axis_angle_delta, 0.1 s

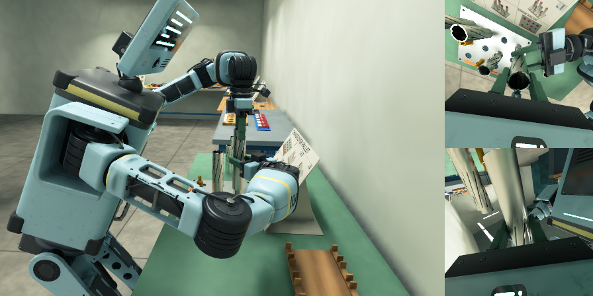R 436 0 228, -50 87 0, -87 -50 0, 41. L 437 -4 314, 0 1 -100, 2 -100 -1, 40. Base. Camera 277 -885 542, 11 95 -29, 99 -11 2

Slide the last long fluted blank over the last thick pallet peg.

right rotation: 0.87 -0.50 0.02 0.1; gripper: 6.5
left position: 0.0 0.0 0.0; rotation: 0.83 -0.44 0.35 0.2; gripper: 3.1
base: 0.0 0.0 0.0
